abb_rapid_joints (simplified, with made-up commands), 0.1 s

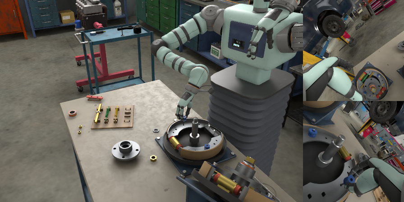R joints 60 36 -80 116 58 -106 128, 403 -50 113, 1 -1 -100, 100 0 1, 15, tips 13 27 104, 20 54 105, 6 54 105. L joints 101 86 -59 108 126 -107 81, 444 281 528, 0 0 -100, -100 0 0, 81, tips 13 10 103, 18 -89 104, 3 -90 105. Torso joints 363. Base. Camera 1151 668 814, -53 -68 -51, -77 63 -3
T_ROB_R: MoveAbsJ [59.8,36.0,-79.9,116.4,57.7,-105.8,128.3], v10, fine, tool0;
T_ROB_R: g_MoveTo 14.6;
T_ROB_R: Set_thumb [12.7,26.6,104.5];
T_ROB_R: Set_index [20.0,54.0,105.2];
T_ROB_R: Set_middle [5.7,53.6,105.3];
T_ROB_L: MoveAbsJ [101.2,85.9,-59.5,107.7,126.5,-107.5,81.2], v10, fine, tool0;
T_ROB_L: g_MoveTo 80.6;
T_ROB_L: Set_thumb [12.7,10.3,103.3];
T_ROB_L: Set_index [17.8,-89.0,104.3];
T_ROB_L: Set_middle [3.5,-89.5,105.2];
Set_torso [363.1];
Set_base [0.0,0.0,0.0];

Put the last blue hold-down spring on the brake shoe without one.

T_ROB_R: MoveAbsJ [59.2,36.1,-80.2,116.2,56.8,-105.3,128.1], v30, fine, tool0;
T_ROB_R: g_MoveTo 0.5;
T_ROB_R: Set_thumb [13.6,37.5,101.2];
T_ROB_R: Set_index [19.0,47.8,103.4];
T_ROB_R: Set_middle [5.5,48.1,103.3];
Set_base [0.0,-0.1,0.0];
